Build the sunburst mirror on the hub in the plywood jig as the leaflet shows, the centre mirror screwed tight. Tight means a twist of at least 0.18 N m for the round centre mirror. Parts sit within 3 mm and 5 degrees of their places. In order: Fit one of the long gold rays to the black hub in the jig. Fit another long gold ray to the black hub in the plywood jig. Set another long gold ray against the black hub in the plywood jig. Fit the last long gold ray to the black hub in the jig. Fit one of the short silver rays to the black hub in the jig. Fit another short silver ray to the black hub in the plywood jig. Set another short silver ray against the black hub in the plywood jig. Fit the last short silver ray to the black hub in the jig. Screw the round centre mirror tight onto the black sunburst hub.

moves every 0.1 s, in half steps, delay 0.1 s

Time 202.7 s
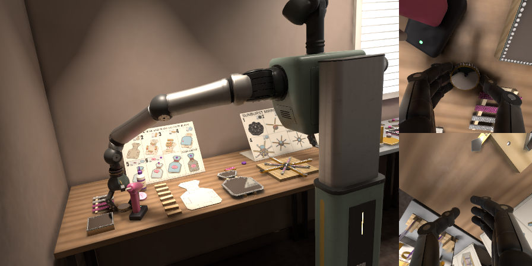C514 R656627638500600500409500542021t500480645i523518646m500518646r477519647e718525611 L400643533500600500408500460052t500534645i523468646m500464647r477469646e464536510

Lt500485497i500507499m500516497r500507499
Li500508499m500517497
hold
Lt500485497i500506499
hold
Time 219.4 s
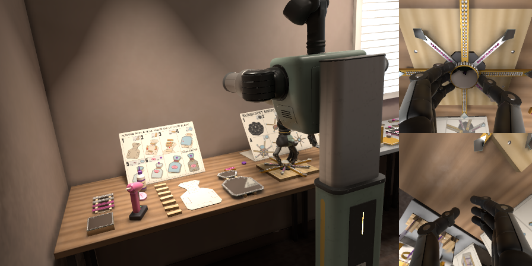C514 R656627638500600499409500542021t500480645i523518646m500518646r477519647e718525611 L600636604500600500401500483052t500533644i523471646m500464647r477472646e538526592

L497500497500602500500
L497500497500602500500
L497500497500604500500
L497500499500604500500e513488500
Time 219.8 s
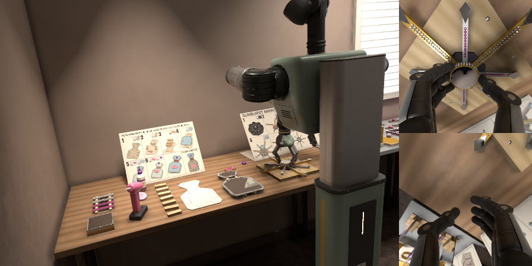C514 R657627638500600499409500542021t500480645i523518646m500518646r477519647e718525611 L600636605501600500413501549052t500533644i523471646m500464647r477472646e542519592

L497500499500602500500e504504501
L497500497500602500500e504506501
L497500497500604500500e503506501
L497500497500604500500e498508501
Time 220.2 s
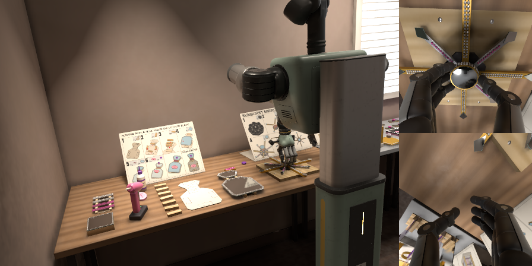C514 R656627638500600500409500542021t500480645i523518646m500518646r477519647e718525611 L601636605501600499481501598052t500533644i523471646m500464647r477472646e543517592

L497500497502604499500e506502500
L497500497502604499500e500506500
L497500497500602500500e504506501
L497500497500602500500e504506501
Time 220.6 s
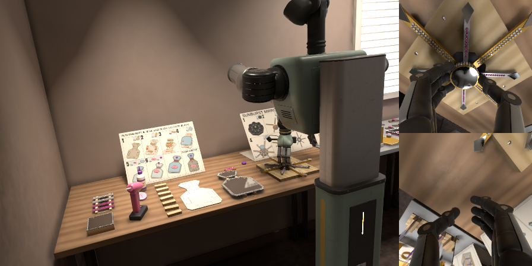C514 R656627638500600500409500542021t500480645i523518646m500518646r477519647e718525611 L601636605500600500555500583052t500533644i523471646m500464647r477472646e544518592

L497500497502602499500e498506501
L497500497502604499500e500502500
L497500497500604500500e498508501
L497500497500604500500
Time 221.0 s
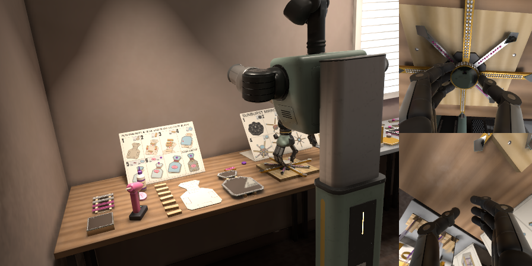C514 R656627638500600499409500542021t500480645i523518646m500518646r477519647e718525611 L601636604500600500595500531052t500533644i523471646m500464647r477472646e544518592

L497500497500604500500e504500501
L496500495500602500500e498502501
L496500495499602498500e494504500
L496500495499600498500
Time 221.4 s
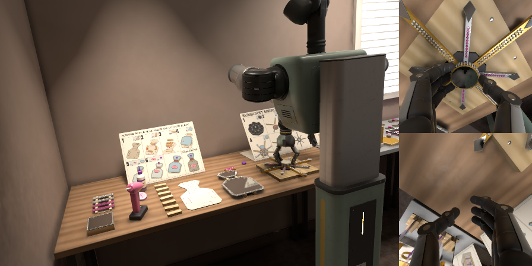C514 R656627638500600499409500542021t500480645i523518646m500518646r477519647e718525611 L601637604499600500585501447052t500534644i523471646m500464647r477473646e544518592

L497500497499584498500
L497500497500560500500
L497500497500532500500
hold
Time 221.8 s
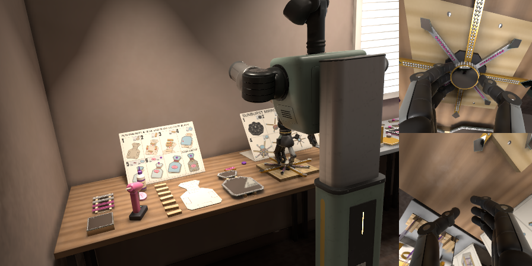C514 R656627638500600499409500542021t500480645i523518646m500518646r477519647e718525611 L601637604500600500539500408052t500534644i523471646m500464647r477473646e546515592

hold
L497498497500502500500t500488498i500504499m500511498r500503499
L497498497500504500500t500496500i500501500m500504500r500501500
L497498499500500500500t500501500i500499500m500499500r500499500
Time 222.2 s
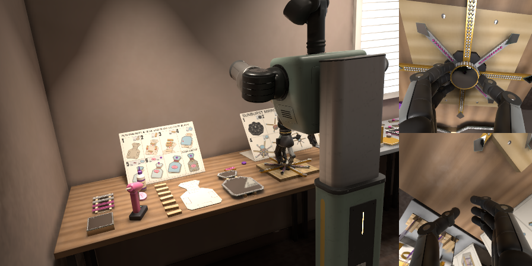C514 R656627638500600499409500542021t500480645i523518646m500518646r477519647e718525611 L601636604500600500535500406052t500534644i523471646m500464647r477473646e546514592

L497498499500494500500
L497500499500488500500i500499500m500499500r500499500
L497500499500478500500t500500499i500499500m500499500r500499500
L498500501500448500500t500502500i500497500m500497500r500497500
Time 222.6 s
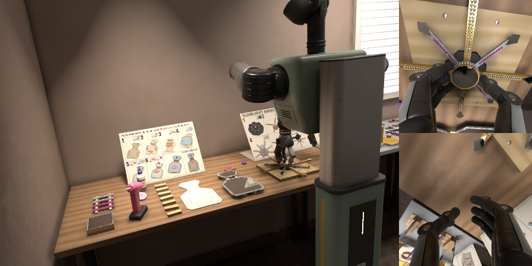C514 R656627638500600500409500542021t500480645i523518646m500518646r477519647e718525611 L600636604500600500537500407056t500536645i523470646m500463647r477472646e546514592

L500500500500414500500t500507500i500490500m500494500r500491500
L500498500502398499500t500511500i500487500m500492499r500487500
L500498500502398499500t500510500i500490500
L499498498500396500500t500504500m500498499r500493500
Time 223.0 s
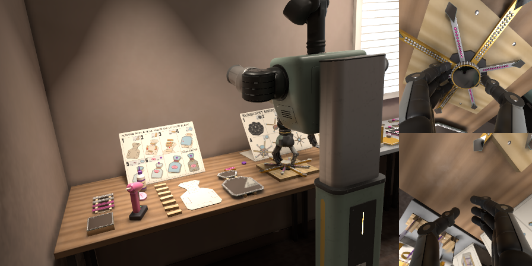C514 R656627638500600499409500542021t500480645i523518646m500518646r477519647e718525611 L600637604500600500580500440066t500541645i523462646m500458647r477464646e542520592

L501498497500396500500m500501500
L499498498501396502500
L499498498501396502500t500499500
L499498498500398500500m500501500
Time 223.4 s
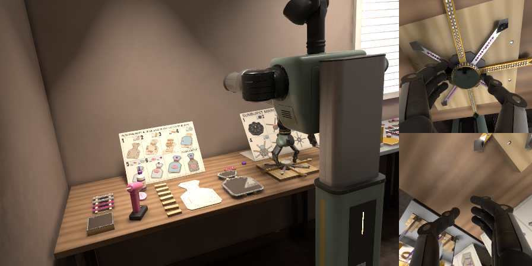C514 R656627638500600499409500542021t500480645i523518646m500518646r477519647e718525611 L600637604500600500600500504072t500546645i523457646m500456646r477458646e538527592

L499498498500398500500
L499500498500398500500
L499500498500396500500e497510499
L499498498501396502500
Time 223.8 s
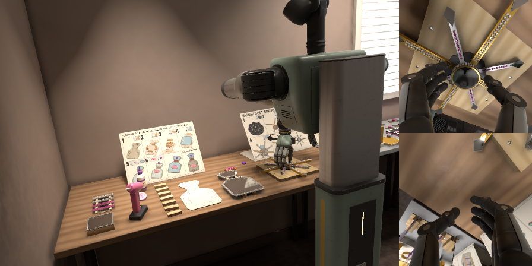C514 R656627638500600499409500542021t500480645i523518646m500518646r477519647e718525611 L600637604500600499569501573071t500545645i523457646m500456646r477458646e535535591

L499498498501396502500e504502501
L499500496500396500500e500500500
L499498498500396500500e503494501
L499498496500396500500e500498500
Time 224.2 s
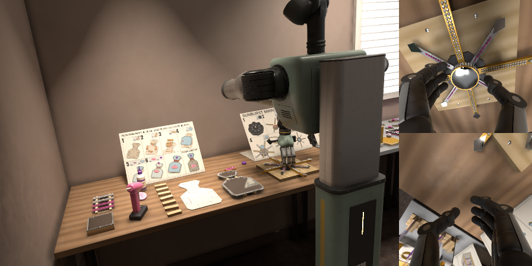C514 R656627638500600499409500542021t500480645i523518646m500518646r477519647e718525611 L600637605500600500489500599071t500545645i523457646m500457646r477458646e535535591

L499498498500396500500e497506499
L499498498500396500500e500500500
L497498497500396500500e500500500
L499498496500396500500e503494501
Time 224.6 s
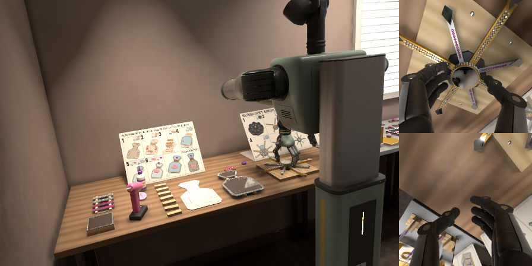C514 R656627638500600499409500542021t500480645i523518646m500518646r477519647e718525611 L600637605500600500422500562071t500545645i523457646m500457646r477458646e535535591

L499500496500396500500
L499498498500396500500e504504501
L497498499500398500500e500500500
L499498498500398500500e503492501
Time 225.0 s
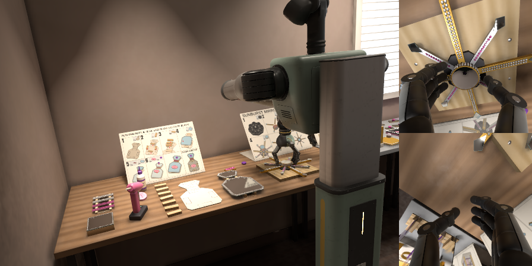C514 R656627638500600499409500542021t500480645i523518646m500518646r477519647e718525611 L600637604500600500401500489071t500545645i523457646m500457646r477458646e535535591

L499500496500400500500t500498500i500502500m500502500r500502500e504502501
L499498498500422500500t500494500i500506500m500506500r500505500
L499498498500448500500t500491500i500509500m500509500r500509500e500500500
L499498498500472500500t500489500i500511500m500511500r500511500e505486503
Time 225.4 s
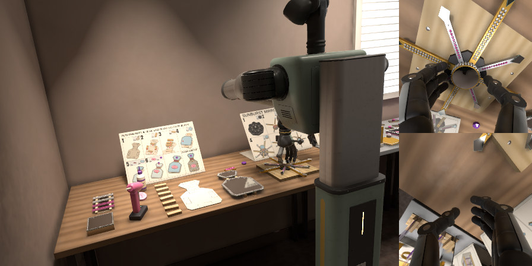C514 R656627638500600500409500542021t500480645i523518646m500518646r477519647e718525611 L600637604500600500430500429068t500544645i523459646m500458646r477459646e535536591

L499498496500488500500t500488500i500511500m500511500r500512500
L498500494500494500500t500499500i500499500m500499500r500499500e503492501
L499498496500496500500t500496499i500499500m500503499r500499500
L499498496500500500500t500490498i500501500m500507499r500501500
